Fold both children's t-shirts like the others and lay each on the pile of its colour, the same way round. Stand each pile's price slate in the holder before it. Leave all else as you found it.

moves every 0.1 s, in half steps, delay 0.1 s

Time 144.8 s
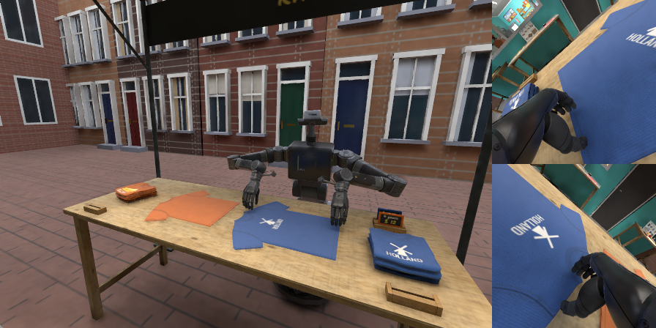C513 R511629547500600500459500409060t515509624i521584626m504584625r488585622l472587609e479587636 L608629502500600500542500591060t515490625i521416625m504416625r488415622l472413610e696597535

hold
hold
R502496502 L502496502
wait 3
R502502500 L500504500
R506514497 L502516498
R511524495500502500500 L502526498
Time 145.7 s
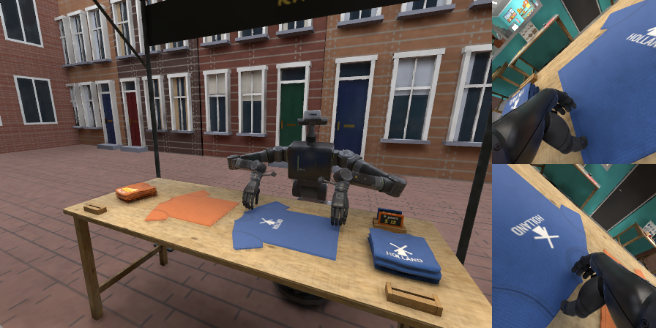C513 R511631546500600500458500409060t515509624i521584626m504584625r488585622l472587609e479587636 L608631502500600500541500591060t515490625i521416625m504416625r488415622l472413610e696597535

R509524495 L504526499498500500500
R506518499 L502518500
R504512501 L502510502
R502506502 L502506502
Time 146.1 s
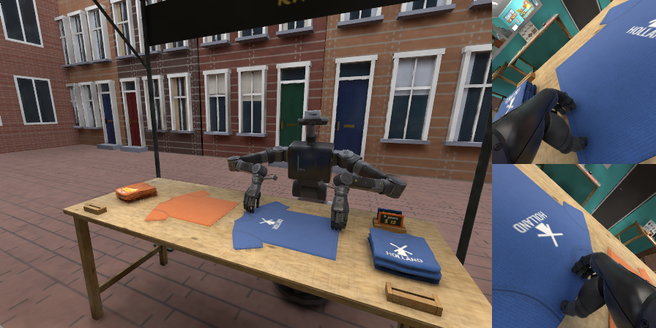C513 R512635545500600500458500409060t515509624i521584626m504584625r488585622l472587609e479589635 L608635501500600499542501591060t515490625i521416625m504416625r488415622l472413610e696599536

R502506502 L502508502
Rm500501500 Lt500501500
R502506502 L500506502
hold
hold
